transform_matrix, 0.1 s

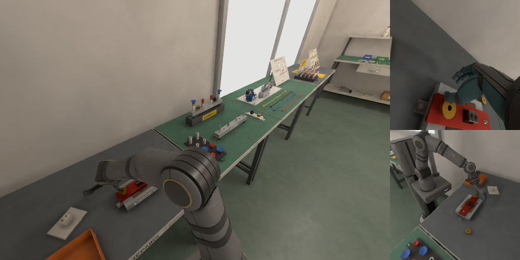R 516 167 69, 0 1 -100, 99 -11 0, 37, tips 16 22 103, 18 71 105, 3 70 105. Base. Camera 15 112 626, 69 -44 -58, -54 -84 0
matrix: 0.106 0.994 0.000 0.516 0.994 -0.106 0.006 0.167 0.006 -0.001 -1.000 0.069; gripper: 0.037; thumb: 0.016 0.022 0.103; index: 0.018 0.071 0.105; middle: 0.003 0.070 0.105
base: 0.000 0.000 0.000

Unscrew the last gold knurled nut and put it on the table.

matrix: 0.117 0.993 0.000 0.486 0.993 -0.117 0.004 0.162 0.004 -0.001 -1.000 0.068; gripper: 0.053; thumb: 0.018 0.005 0.105; index: 0.018 0.070 0.105; middle: 0.003 0.071 0.105
